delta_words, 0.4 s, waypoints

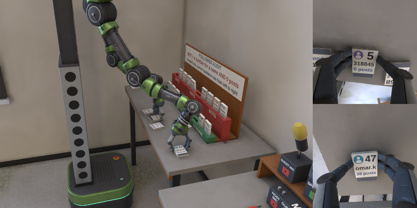R 128 806 1171, 0 100 0, 95 0 31, 53, tips 0 -34 145, 12 36 147, -12 35 147. L 27 806 1521, 0 100 0, 37 0 -93, 52, tips 0 34 145, 12 -35 146, -12 -35 146. Base. Camera 824, 1 43 90, 100 -1 0

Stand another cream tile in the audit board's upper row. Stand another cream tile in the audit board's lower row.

R right 1 up 40 away 53 tipaway 10 ccw 3 tipright 12 close 15t500516496i500485497m500484497 L left 1 up 65 away 68 tipnear 2 cw 3 tipright 4 close 15t500483496i500515497m500515497 B500500500
